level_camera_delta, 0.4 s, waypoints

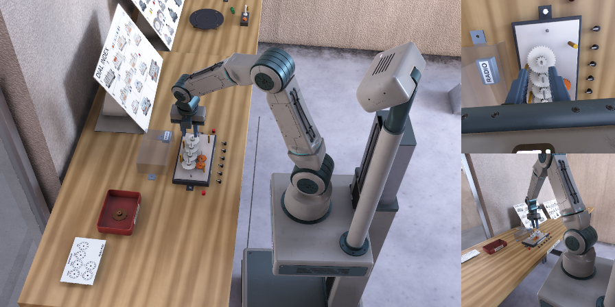R -117 1389 1306, 1 100 9, 99 0 -10, 29. Base. Camera 1489, 1 75 66, 100 -2 0

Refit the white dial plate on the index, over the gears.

R444490422500500500540 B500500500
